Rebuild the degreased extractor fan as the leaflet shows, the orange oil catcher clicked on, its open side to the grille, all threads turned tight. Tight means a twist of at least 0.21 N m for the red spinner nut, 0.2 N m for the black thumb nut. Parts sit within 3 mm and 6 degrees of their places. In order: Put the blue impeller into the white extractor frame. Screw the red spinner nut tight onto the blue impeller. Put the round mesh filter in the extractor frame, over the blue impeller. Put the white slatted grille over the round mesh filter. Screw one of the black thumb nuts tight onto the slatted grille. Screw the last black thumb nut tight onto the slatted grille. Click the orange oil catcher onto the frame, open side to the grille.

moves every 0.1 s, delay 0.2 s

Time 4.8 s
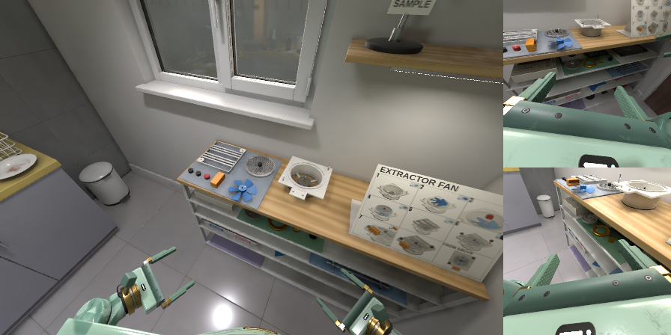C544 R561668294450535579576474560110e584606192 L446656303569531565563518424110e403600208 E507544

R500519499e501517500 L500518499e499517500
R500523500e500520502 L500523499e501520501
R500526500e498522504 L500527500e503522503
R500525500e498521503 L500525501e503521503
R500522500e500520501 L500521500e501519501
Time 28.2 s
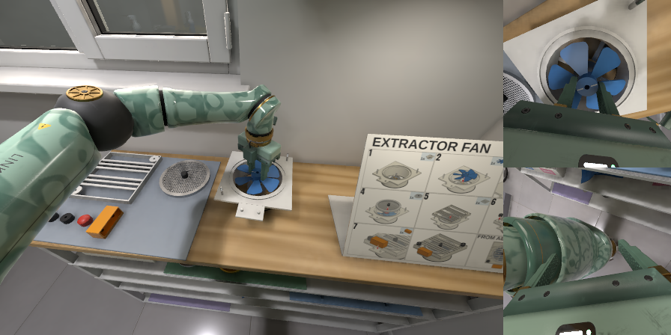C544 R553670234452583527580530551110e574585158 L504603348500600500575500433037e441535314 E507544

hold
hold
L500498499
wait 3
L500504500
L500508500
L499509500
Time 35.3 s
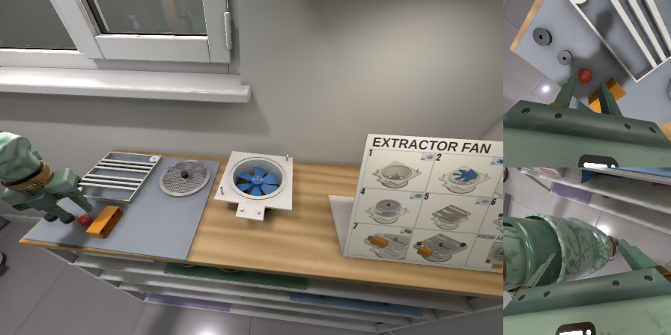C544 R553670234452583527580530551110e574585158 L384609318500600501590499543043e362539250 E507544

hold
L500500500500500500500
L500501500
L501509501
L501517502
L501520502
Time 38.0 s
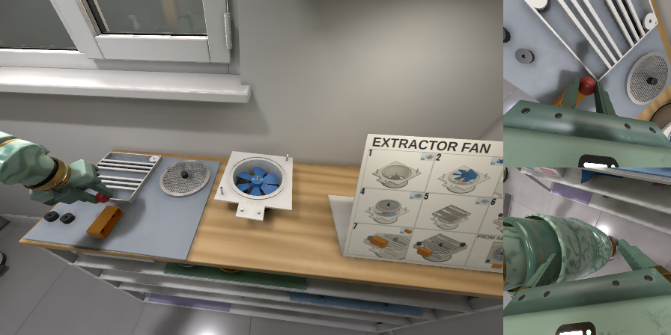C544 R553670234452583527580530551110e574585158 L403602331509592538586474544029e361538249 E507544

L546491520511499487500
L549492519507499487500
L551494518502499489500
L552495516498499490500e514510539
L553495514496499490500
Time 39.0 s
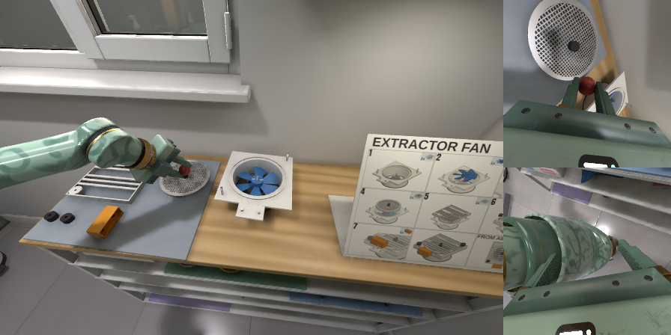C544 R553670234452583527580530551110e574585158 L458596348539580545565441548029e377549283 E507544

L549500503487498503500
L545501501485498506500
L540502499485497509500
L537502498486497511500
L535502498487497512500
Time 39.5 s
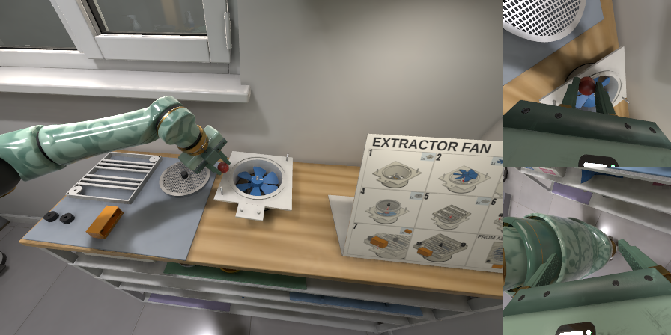C544 R553670234452583527580530551110e574585158 L483597349531592525566460564029e401547304 E507544

L532502498489497513500
L530503499490498513500
L527504498490498512500
L520505499493498510500
L513504499496498507500
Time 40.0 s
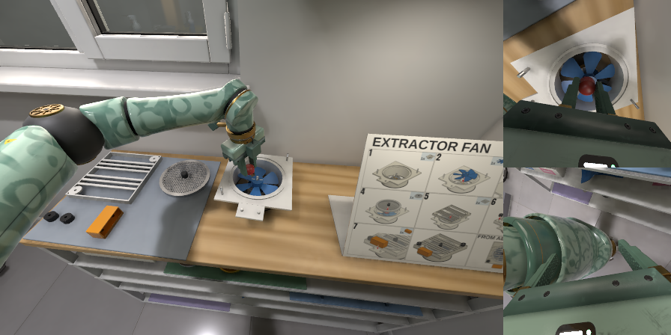C544 R553670234452583527580530551110e574585158 L501599348507600504569493572029e432540314 E507544

L505502499
L501500500500500501500
hold
hold
L499504500
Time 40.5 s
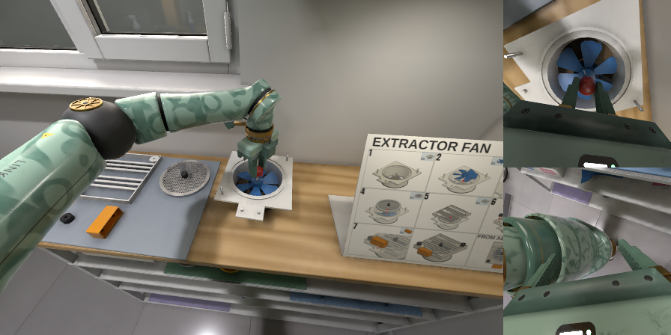C544 R553670234452583527580530551110e574585158 L504600348500600500568500573029e440539314 E507544

L499509499
L499511499
L500510500
L500509500
L500508500
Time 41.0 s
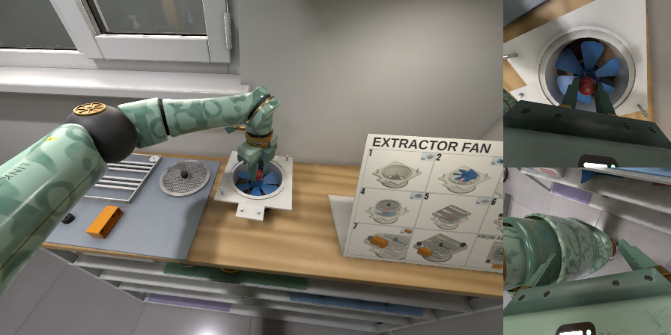C544 R553670234452583527580530551110e574585158 L504604348500600500568500573029e440542314 E507544

L500505500
hold
hold
L500502500500523500500
L500502500500546500500
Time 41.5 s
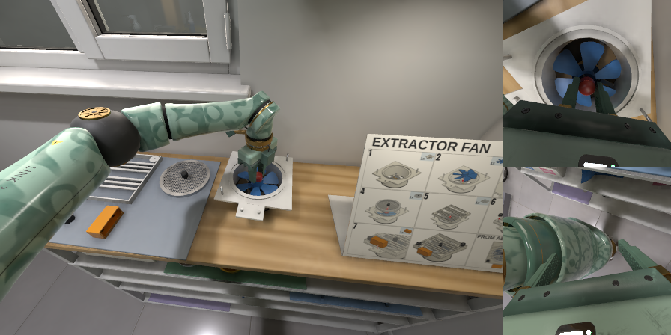C544 R553670234452583527580530551110e574585158 L504606348500600500568500573029e441543314 E507544

L500502500500553501500
L500502500500554501500
L500502500500554501500
L500502500500555502500
L500501500500555502500
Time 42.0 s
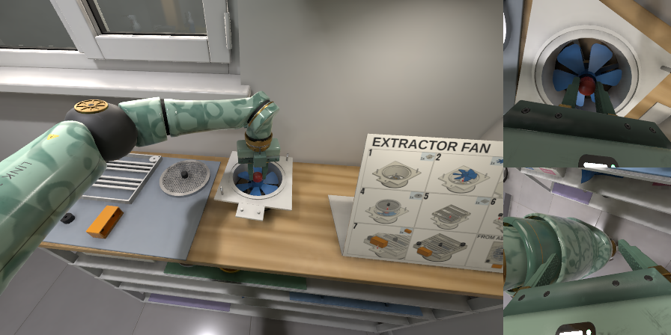C544 R553670234452583527580530551110e574585158 L504606348501600500600499498029e441540314 E507544

L499501500500554502500
L499501500500554502500
L499501500501554502500
L499501500501554502500
L499501500501555502500
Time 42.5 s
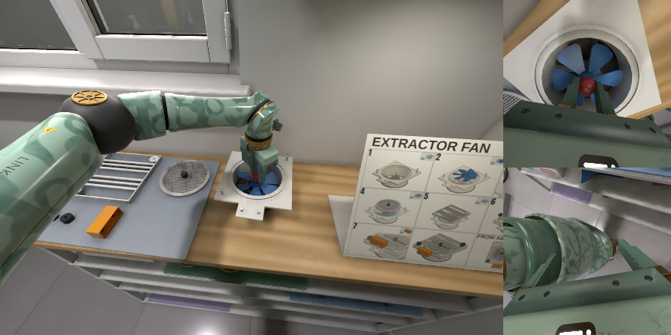C544 R553670234452583527580530551110e574585158 L505606348501600499541499409029e442536314 E507544

L499501500501554502500
L498501501501555502500
L498501501501555502500
L498500501501554501500
L498500501501554501500
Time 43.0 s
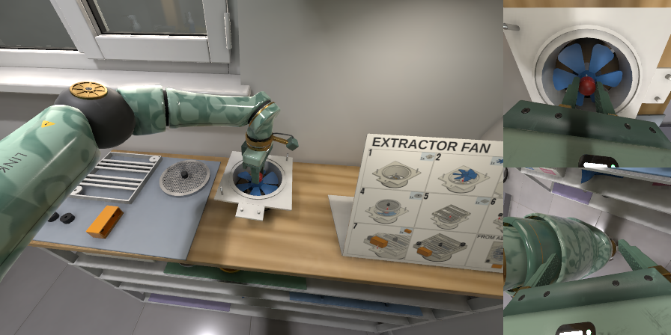C544 R553670234452583527580530551110e574585158 L505607347500600499443499418029e443533314 E507544

L498500501501555501500
L498500502501554501500
L499500502501555502500
L499500502501555502500
L499500502501551502500
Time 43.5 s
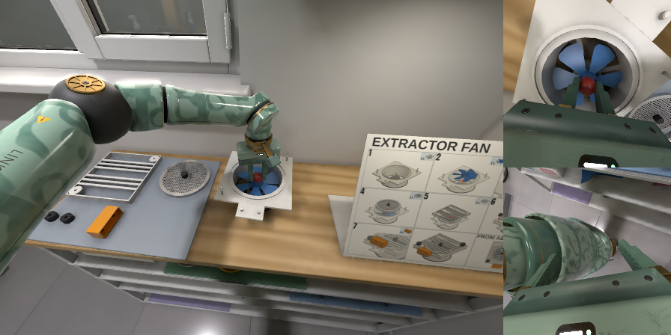C544 R553670234452583527580530551110e574585158 L504607347501600499400501506029e443531314 E507544

L499500502501532502500
L499500502501511501500
hold
L499500502501501501500
hold
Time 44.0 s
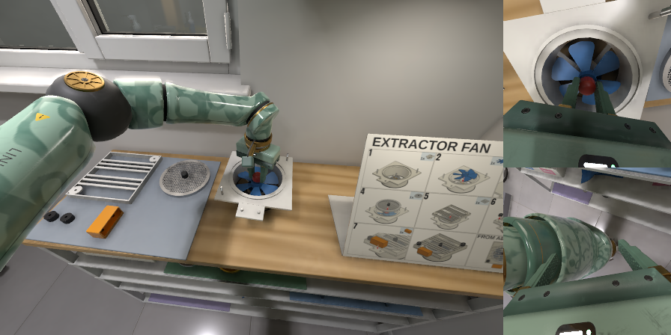C544 R553670234452583527580530551110e574585158 L504607347501600499414501552029e443530314 E507544

hold
L500500502501500501511
hold
hold
hold
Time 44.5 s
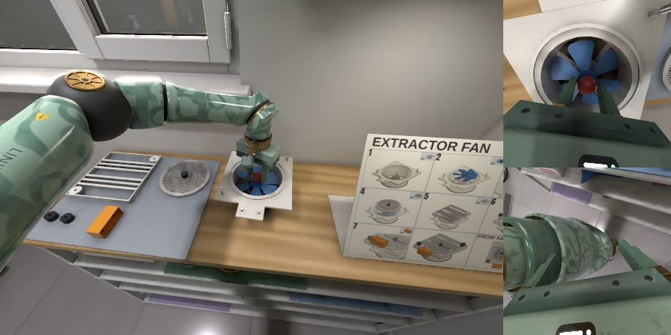C544 R553670234452583527580530551110e574585158 L504607347500600500415500552040e443530314 E507544

L499499499500496500500
L499499499500478500500
L500500500500459499500
L501500499500451499500
L500500499500448499500
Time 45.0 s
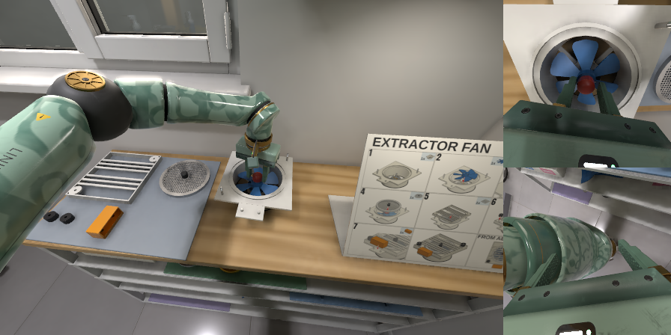C544 R553670234452583527580530551110e574585158 L504607347500600500403500523040e443530314 E507544

L500499500500448499500
L500499500500448499500
L500499499501448499500e497507501
L500500499501448499500
L499500500500449499500
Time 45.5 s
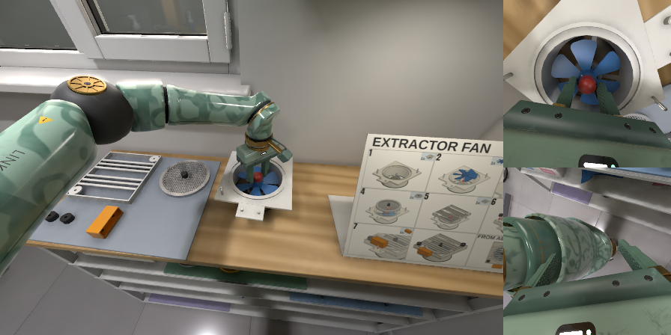C544 R553670234452583527580530551110e574585158 L504606347500600500428500431040e443533314 E507544

L500499500500449499500
L500499500500448499500
L500500499501448499500
L499500499501448499500
L500500499500449499500
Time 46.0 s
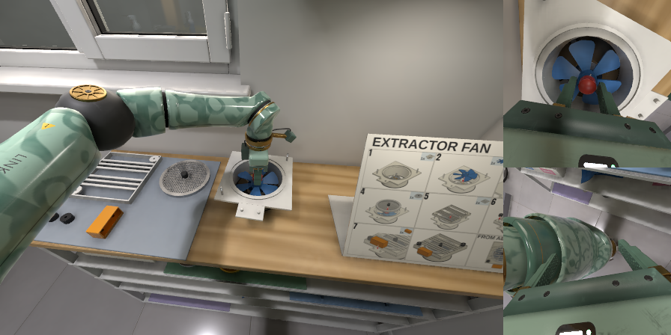C544 R553670234452583527580530551110e574585158 L504607347500600500518500402040e442535314 E507544

L500499500500449499500
L500500499500449499500
L500500499500448499500
L500500500500449499500
L500499500501449500500
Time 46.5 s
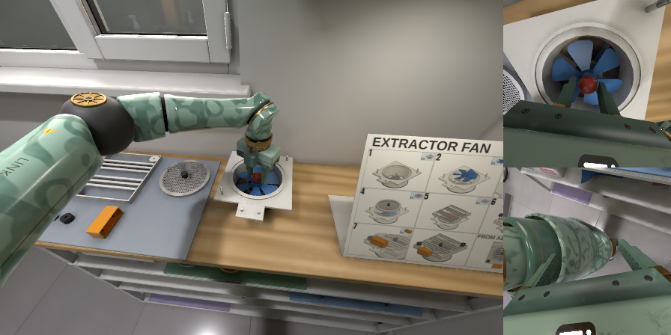C544 R553670234452583527580530551110e574585158 L504607347500600500592500461040e441538314 E507544

L500499499500448500500
L501500499500449499500
L500500500501448499500
L500500499501448499500
L500500499500449499500
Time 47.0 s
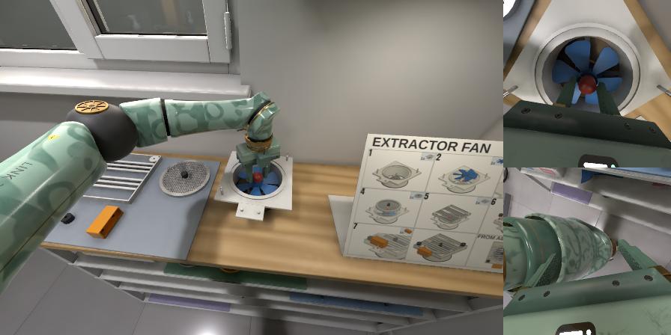C544 R553670234452583527580530551110e574585158 L504606347500600500583500555040e441541314 E507544

L500499500500448499500
L499500499500451500500
L499500499500471500500
L500499500500490500500
L500499500
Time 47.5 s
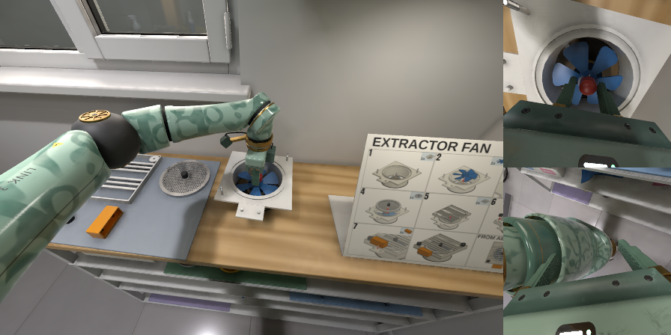C544 R553670234452583527580530551110e574585158 L504606347500600500514500599040e440545314 E507544

L500500499500500500461
L500500499
hold
hold
L500500499500504500500
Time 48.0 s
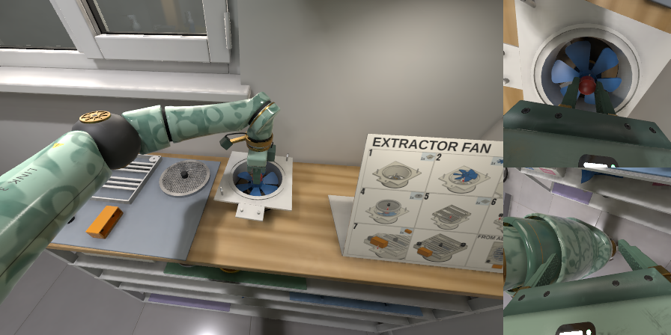C544 R553670234452583527580530551110e574585158 L504606347500600500513500599029e440545314 E507544

L500500499499522500500
L500500499499542500500
L500500499500550501500
L500499499500552501500
L500499499500552501500
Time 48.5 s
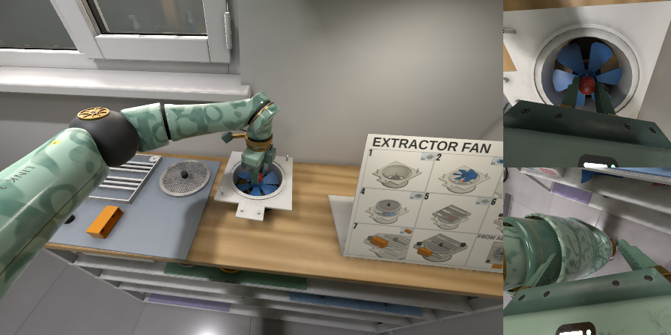C544 R553670234452583527580530551110e574585158 L504606347500600500561500580029e440542314 E507544

L500499499500552502500
L500499499500552502500
L500499499500551502500
L500499499500551502500
L499499499500552502500
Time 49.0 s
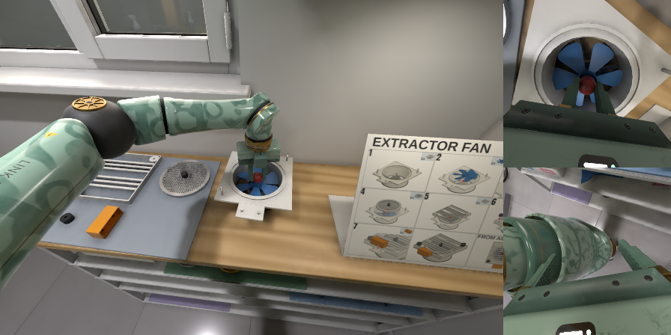C544 R553670234452583527580530551110e574585158 L504606347501600500600499493029e441538314 E507544

L499499499500552502500
L499499499500551502500
L500499499500551502500
L500499499501552502500
L499499499501552502500
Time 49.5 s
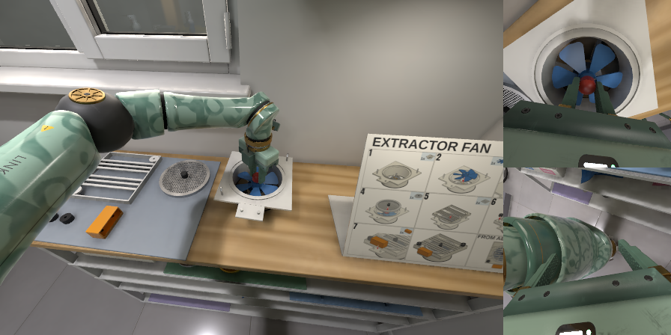C544 R553670234452583527580530551110e574585158 L504607347501600499558499418029e441536314 E507544

L499499500501551502500
L499499500501552501500
L499499500501551501500
L499499500501551501500
L500499500500552501500
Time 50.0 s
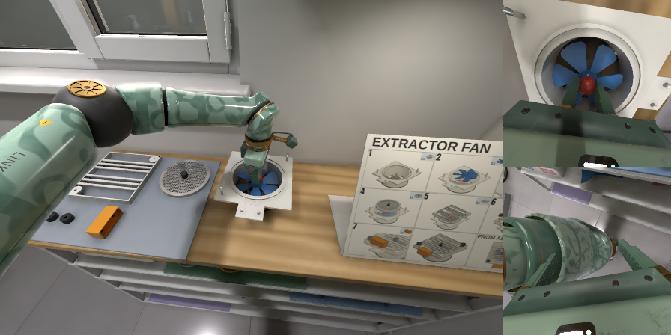C544 R553670234452583527580530551110e574585158 L504607347500600500455500411029e442532314 E507544

L500499500500551501500
L499499500500552502500
L499499500501552502500
L499499500501552502500
L499499500500552502500
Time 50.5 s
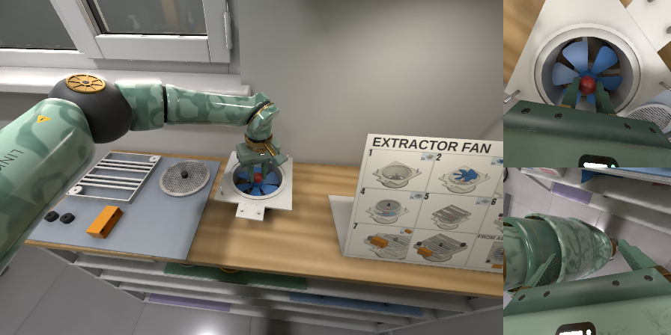C544 R553670234452583527580530551110e574585158 L504607347501600500401501489029e443531314 E507544

L500499500500547502500
L500499500500530502500
hold
hold
L500499500501500501500
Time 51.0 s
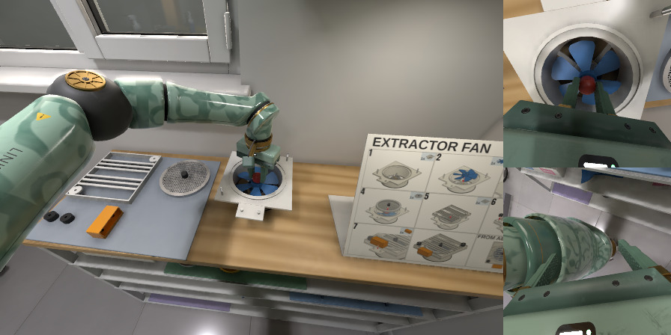C544 R553670234452583527580530551110e574585158 L504607347501600499415501552029e443530314 E507544

hold
L500499500501500501511
hold
hold
hold
L499499500500496500500
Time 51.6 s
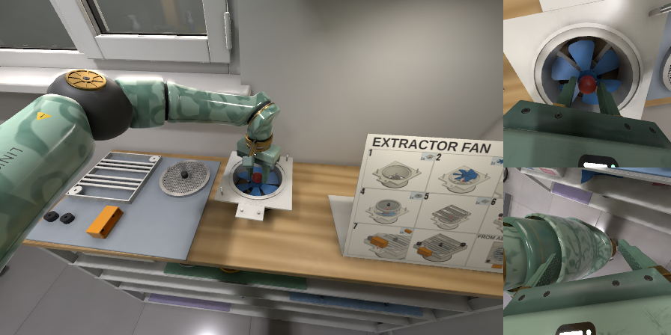C544 R553670234452583527580530551110e574585158 L504607347500600500415500553040e444529314 E507544

L499499500500478499500
L500499500500459499500e496505500
L500500499500450499500
L500500499500448499500
L500500500500449499500
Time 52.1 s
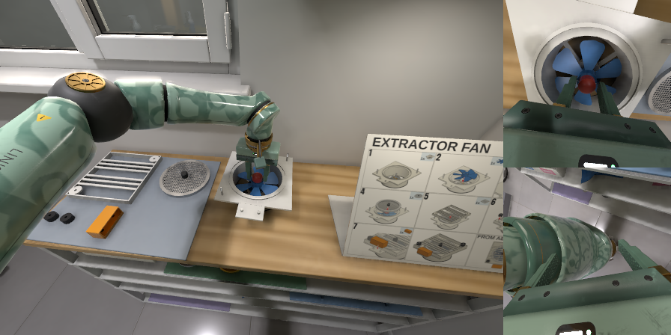C544 R553670234452583527580530551110e574585158 L504607347500600500400500502040e443531314 E507544

L500500500500449499500
L500500500501448499500
L500500499501448500500
L499500499500448499500
L500499500500449499500
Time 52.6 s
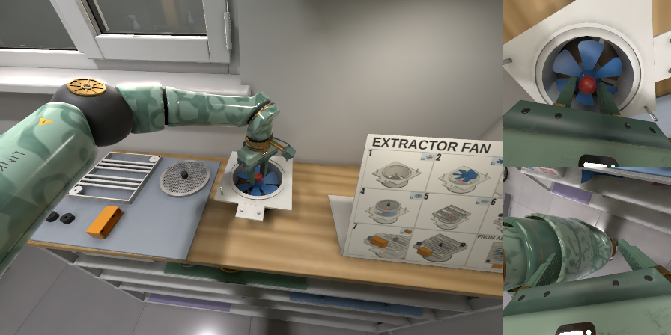C544 R553670234452583527580530551110e574585158 L504607347500600500443500418040e443533314 E507544

L500499500500448499500
L500500499500448499500
L500500499501448499500
L500500499501448499500
L499500500500449499500
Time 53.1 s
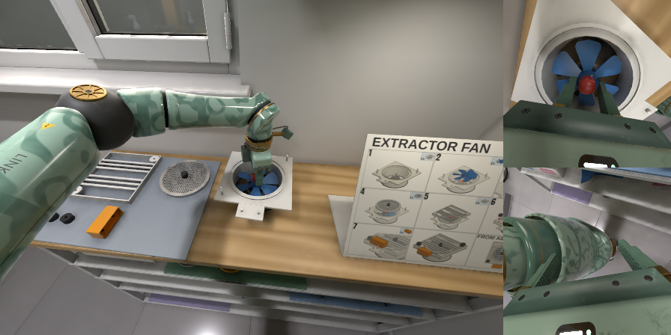C544 R553670234452583527580530551110e574585158 L504607347500600500537500407040e442535314 E507544

L500499500500449499500
L500499500500449499500
L500500499500449499500e498509500
L500500499501448499500
L500500499501448500500
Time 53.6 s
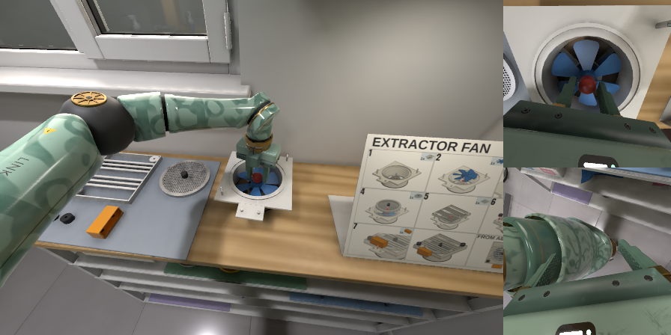C544 R553670234452583527580530551110e574585158 L504607347500600500598500478040e441538314 E507544

L500500500500449499500
L500499500500448499500
L500500499500448499500
L500500499500449499500
L500500500500449499500
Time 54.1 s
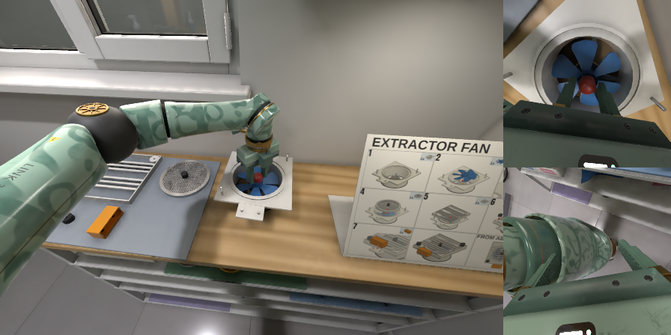C544 R553670234452583527580530551110e574585158 L504607347500600500571500570040e440542314 E507544

L499500500500452500500
L499499500500471500500
L500499499500490500500
L500500499500498500500
L500500499500500500461
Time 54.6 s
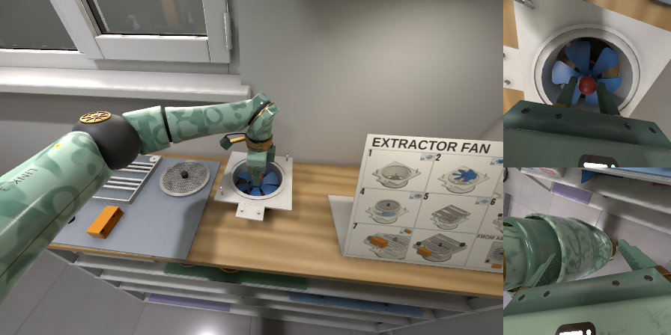C544 R553670234452583527580530551110e574585158 L504607347500600500513500599040e440545314 E507544

hold
hold
hold
L500499499500504500500
L500499499500522500500
L500499499500542501500
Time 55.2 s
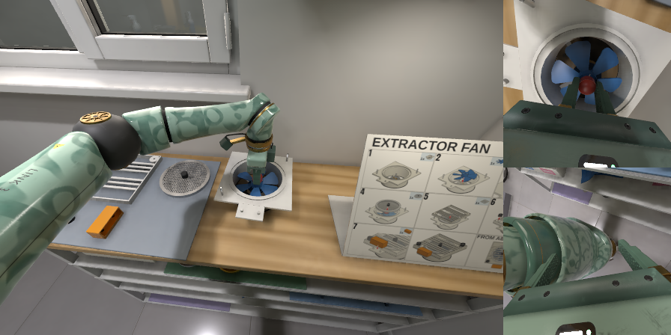C544 R553670234452583527580530551110e574585158 L504607347500600500514500599029e440545314 E507544

L500499499500550501500
L500499499500552501500
L500499499500551501500
L500499499500551501500
L500499499500552502500
